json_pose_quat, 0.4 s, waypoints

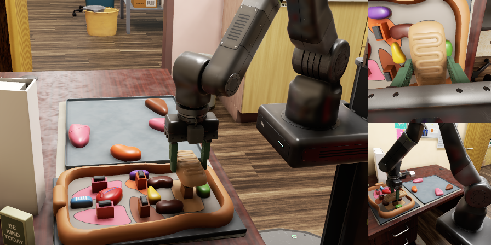R 476 205 853, 0 -1 -100, -100 0 0, 60. Camera 750 1120 1401, -25 -87 -42, -97 25 5
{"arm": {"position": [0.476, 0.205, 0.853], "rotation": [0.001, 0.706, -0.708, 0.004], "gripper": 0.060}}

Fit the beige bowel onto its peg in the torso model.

{"arm": {"position": [0.476, 0.207, 0.832], "rotation": [0.000, 0.706, -0.708, 0.000], "gripper": 0.050}}
